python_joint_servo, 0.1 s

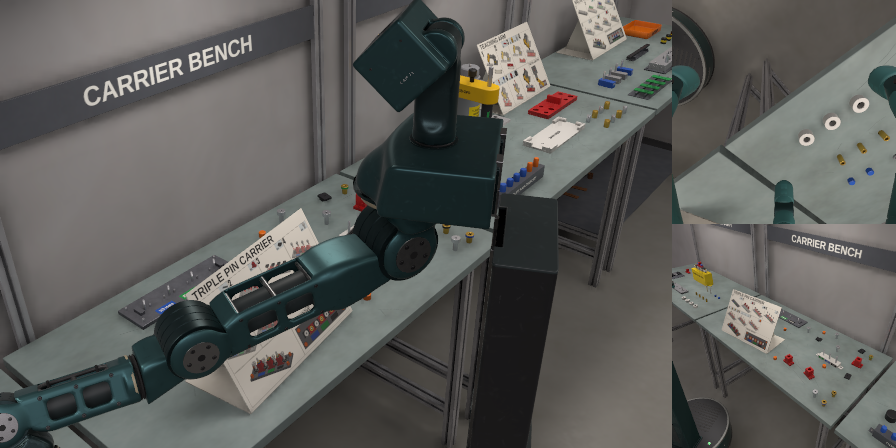R joints -41 72 18 28 -113 50, 477 408 222, 8 4 -100, 99 -6 8, 137, tips 0 -77 153, 67 38 153, -67 38 153. Torso joints 810. Base. Camera -72 952 1174, 21 -83 -52, -97 -24 -1
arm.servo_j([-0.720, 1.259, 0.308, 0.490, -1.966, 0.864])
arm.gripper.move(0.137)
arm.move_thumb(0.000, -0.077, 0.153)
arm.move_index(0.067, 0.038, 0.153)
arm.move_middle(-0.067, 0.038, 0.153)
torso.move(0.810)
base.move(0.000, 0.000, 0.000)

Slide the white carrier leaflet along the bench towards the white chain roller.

arm.servo_j([-0.668, 1.213, 0.523, 0.458, -1.963, 0.943])
arm.gripper.move(0.120)
arm.move_thumb(0.000, -0.069, 0.153)
arm.move_index(0.058, 0.033, 0.153)
arm.move_middle(-0.058, 0.033, 0.153)
